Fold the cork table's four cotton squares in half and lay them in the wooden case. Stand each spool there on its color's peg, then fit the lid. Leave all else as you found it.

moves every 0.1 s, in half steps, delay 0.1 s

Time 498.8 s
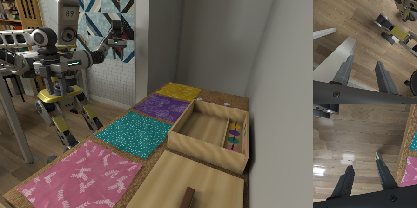C526 R403573407500600500599500483044e332527413 L436565551500600500401500517044e421523620

hold
Le482488500
Le458470495
Le445462490
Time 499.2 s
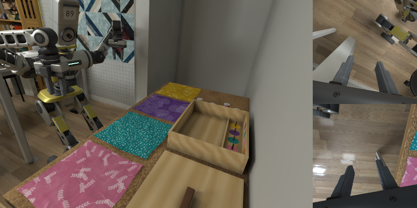C526 R403573407499600500599501483044e332527413 L436565551499600500401499517044e419522620

Le441460485
Le440460481
Le440460477
Le444466476
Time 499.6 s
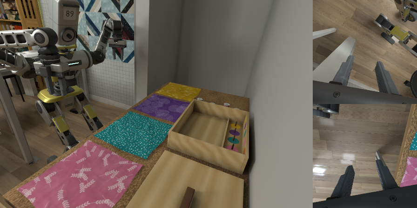C526 R403573407499600500599501483044e332527413 L436565551500600500401500517044e407513617

hold
hold
hold
R500498500
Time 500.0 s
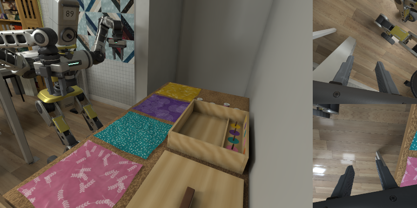C526 R403573407499600500599501483044e332527413 L436565551500600500401500517044e400509614

R500490500e498488500 L500490500e496488500
R500476500e498472500 L500474500e496472500
R500460500e498460500 L500460500e496460500
R500450500e500456502 L500450500e498458502
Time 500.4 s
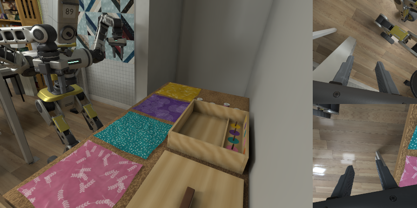C526 R403569407500600500599500483044e332524413 L436561551500600500401500517044e400506613

R500450500e500456502 L500452500e498460502
R500458500e498460500 L500458500e500462502
R500462500e498462500 L500462500e500460502
R500462500e498460500 L500460498e498460502
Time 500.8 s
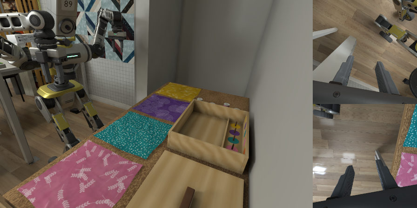C526 R403559407500600500599500483044e332515413 L436551551500600500401500517044e399497613

R500462500e498462500 L500462500e498460502
R500466500e498462498 L500466500e500462502
R500476500e496466496 L500476500e502464502
Le500480502
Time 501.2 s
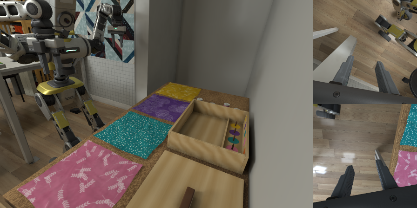C526 R403551407500600500599500483044e332506413 L436543551500600500401500517044e399488613

hold
hold
hold
hold
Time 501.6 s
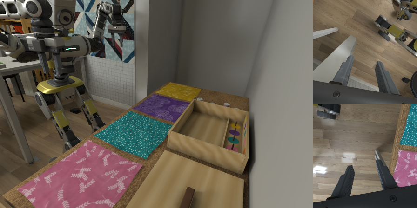C526 R403550407499600500599501483044e332504413 L436543551500600500401500517044e400486613

B501500497
B509500486
B519499468
L503502494500500500500 B528499454
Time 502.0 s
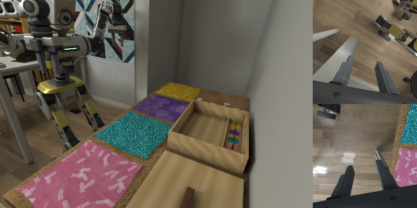C526 R401550405500600500598500481044e331504413 L438542548500600500402500520044e402486612

R498502496 B531499449
B528499455
B518499471
R500500502 L500498502 B508500489
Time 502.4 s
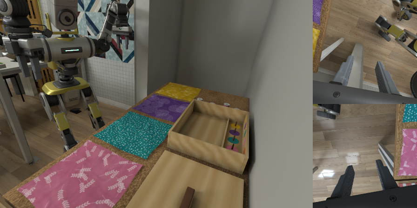C526 R393550391500600501594501467044e325504409 L450543527500600500406500533044e423486596

R502498504 L499498506 B507500500
B516500502
B529500501
R503504494500500500500 B541500500
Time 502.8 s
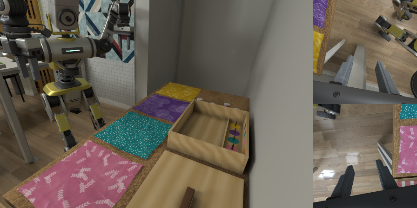C526 R396550387500600500594500467044e326504406 L453543523500600500406500534044e427486591

B550500500
B557500501
L500500498 B562500501
B565500500
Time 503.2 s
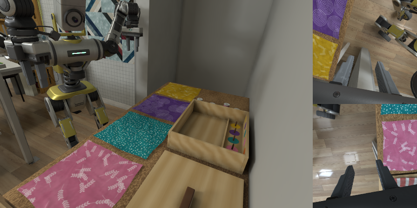C526 R413550371500600500594500467044e341504391 L469543507500600500406500533044e442486577

R500500500 B566500500
B566500501
B564500501
B560500500
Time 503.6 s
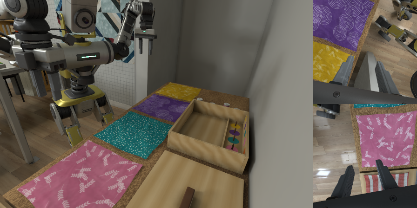C526 R433550351500600500594500467044e361504371 L490543487500600500406500533044e462486557

B553500500
B546500500
B537500500
B527500500
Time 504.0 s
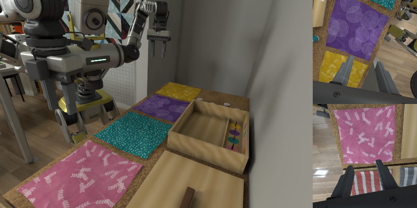C526 R449550335500600500594500467044e378504354 L506543471500600500406500533044e479486540

B515500501
B506500498
B504500486
B508500470
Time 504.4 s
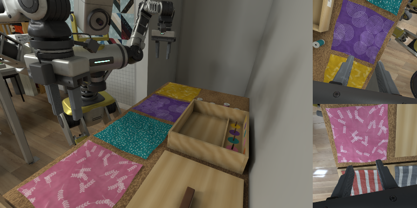C526 R453550331500600500594500466044e384504349 L510543467500600500406500534044e485486534

B512500459
R498502498 B512500460
R498500500 B508500473
hold
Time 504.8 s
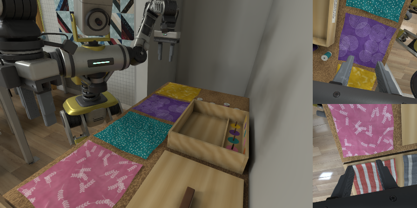C526 R441550325500600500590500456044e375504350 L513543453500600500410500544044e495486525

R502498502
hold
hold
hold
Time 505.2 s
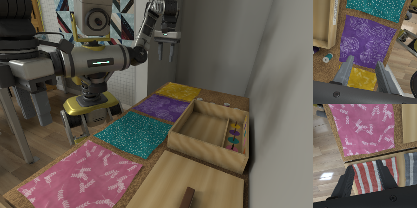C526 R441550325500600500590500456044e374504350 L513543453500600500410500544044e496486523

hold
L502500502498498500500
L504498504496496502500
L507498507494494503500e512518519
L511500509491490507500e519528526
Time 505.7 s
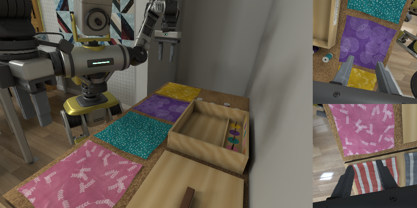C526 R441550325500600500590500456044e374504350 L514542453499600498410500543044e496487524

L515502512487488509500e520538533
L517502514485488510500e522546539
L517504514485486510500e528554539
L517508512484486514500e534564536
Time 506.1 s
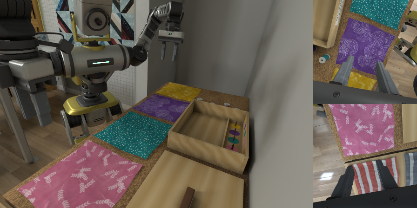C526 R441550325500600500590500456044e374504350 L517543456493599488406498535044e501495531

L515514508484486516500e543574533
L514518504484488518500e545578527
L510522497484490518500e550584518
L507524489486494520500e556588506
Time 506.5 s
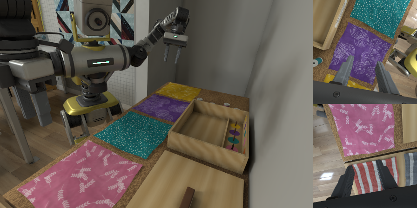C526 R441550325500600500590500456044e374504350 L520546457482595474404489526044e509510538

L504526480490498521500e563586491
L501528474494502519500e567584477
L494526465496506516500e569578464
L489524456499508512500e568566447
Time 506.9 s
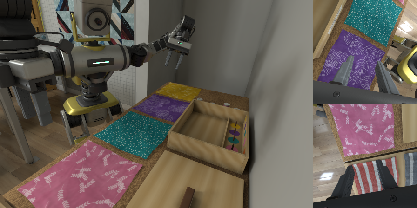C526 R441550325500600500590500456044e374504350 L521552453469589467406477527044e523529537

L484520450503510508500e570554434
L478518449506514505500e565546423
Re500500500 L474514449508516501500e558528416
L472512448511516495500e548512411
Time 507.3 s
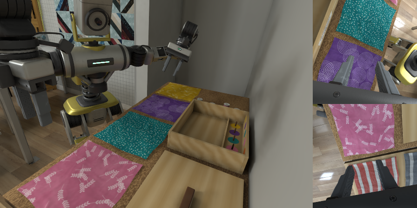C526 R441550325500600500590500456044e374504350 L517556442461588472411471534044e537541523

Re500500500 L470508448514516487500e545494403
L469506452514514483500e535480405
L473504459512510481500e524472412
L476502463512510479500e517468417
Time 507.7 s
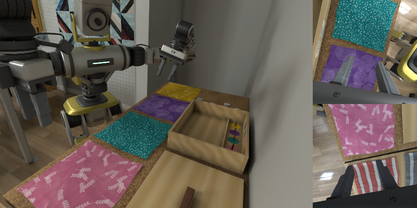C526 R441550325500600500590500456044e374504350 L510558432467593485412475541044e547541503

L479502469511508477500e508462426
L483500474511506475500e504460434
L484500478509506475500e499460439
L488500481506504479500e494460451
